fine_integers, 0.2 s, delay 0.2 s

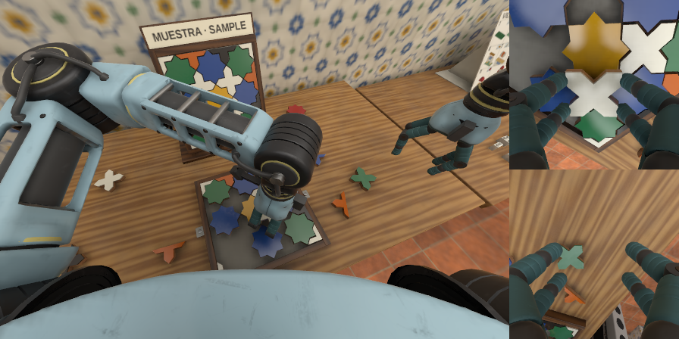R 364 -385 122, 0 0 -100, -70 -72 0, 62, tips 19 -39 131, 19 39 131, -19 39 131, -19 -39 131. L 249 -40 61, 1 1 -100, 88 -47 0, 50, tips 19 33 131, 19 -34 131, -19 -33 131, -19 33 131. Base. Head 0 57. Camera 122 -3 439, 54 0 -84, 0 -100 0
36414,-38533,12160,-29100,11777,29,6234,1857,-3925,13116,1857,3929,13127,-1857,3929,13141,-1857,-3894,13124,24901,-4023,6126,-26889,-16112,-169,4994,1862,3254,13068,1857,-3360,13095,-1857,-3349,13106,-1857,3264,13094,0,0,0,-13,10004

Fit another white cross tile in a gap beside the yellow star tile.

36421,-38475,12182,-29091,11772,32,6268,1857,-3862,13116,1857,3886,13128,-1857,3885,13142,-1857,-3930,13124,24437,-5630,5424,-26547,-16795,-72,3527,1863,2502,12937,1857,-1964,12849,-1857,-1947,12832,-1857,1968,12836,4,-11,-1,-39,10003
